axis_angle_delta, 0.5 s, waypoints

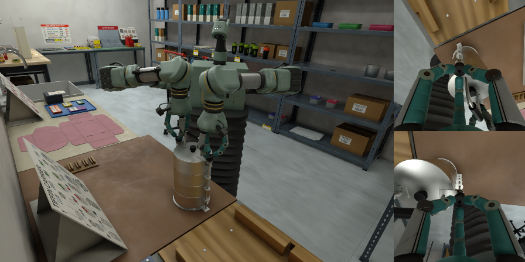R 426 -136 1103, 0 0 -100, -93 -37 0, 19, tips 0 -17 147, 15 9 146, -15 9 147. L 543 -14 1103, 0 0 -100, 79 -62 0, 19, tips 0 17 147, 16 -9 146, -15 -9 147. Base. Camera 1208 -12 1499, -90 -7 -43, -9 100 4

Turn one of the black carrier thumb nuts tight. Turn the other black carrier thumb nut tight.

right position: 0.0 0.0 -0.5; rotation: 0.00 -0.01 -1.00 54.3; gripper: 1.9; thumb: 0.0 0.0 0.0; index: -0.1 0.0 0.1; middle: 0.0 0.0 0.0
left position: 0.0 0.0 -0.6; rotation: 0.00 0.00 -1.00 54.0; gripper: 1.9; thumb: 0.0 0.0 0.0; index: 0.0 0.0 0.0; middle: -0.1 0.0 0.0
base: 0.0 0.0 0.0
